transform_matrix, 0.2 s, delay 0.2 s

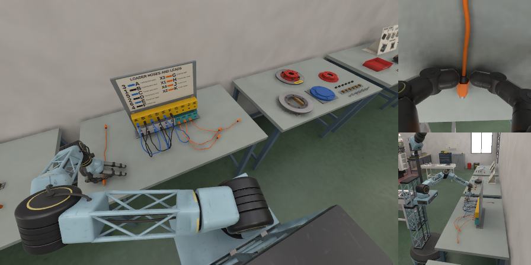R 572 557 6, -16 -5 -99, -2 -100 5, 12, tips 0 -19 158, 30 125 157, 0 16 160, -30 124 158. Base. Camera 9 173 914, 57 -26 -78, -41 -91 0
matrix: 0.987 -0.021 -0.161 0.572 -0.029 -0.998 -0.048 0.557 -0.160 0.052 -0.986 0.006; gripper: 0.012; thumb: 0.000 -0.019 0.158; index: 0.030 0.125 0.157; middle: 0.000 0.016 0.160; ring: -0.030 0.124 0.158
base: 0.000 0.000 0.000

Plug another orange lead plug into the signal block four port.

matrix: 0.987 -0.021 -0.159 0.572 -0.029 -0.999 -0.046 0.557 -0.158 0.050 -0.986 0.004; gripper: 0.000; thumb: 0.000 -0.013 0.158; index: 0.030 0.124 0.157; middle: 0.000 0.009 0.160; ring: -0.030 0.125 0.157
